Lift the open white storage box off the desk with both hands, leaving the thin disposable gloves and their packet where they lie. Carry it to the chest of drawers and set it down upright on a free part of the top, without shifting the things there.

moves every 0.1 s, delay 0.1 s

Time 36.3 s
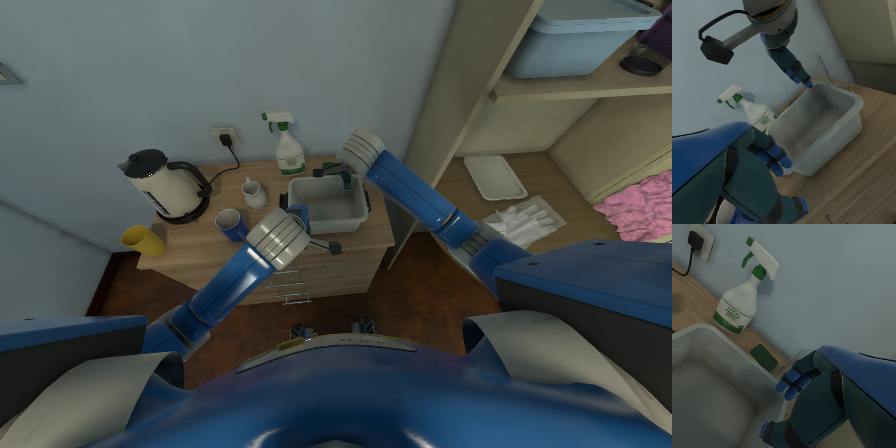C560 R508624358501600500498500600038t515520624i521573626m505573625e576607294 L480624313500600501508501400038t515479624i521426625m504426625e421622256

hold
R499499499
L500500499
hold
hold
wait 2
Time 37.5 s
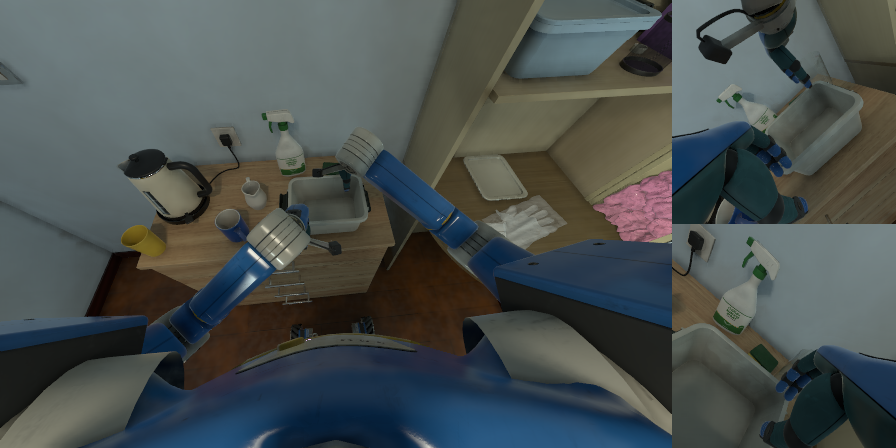C560 R508624358501600500498500600038t515520624i521573626m505573625e575607294 L480625313500600501508501400038t515479624i521426625m504426625e421622255

done
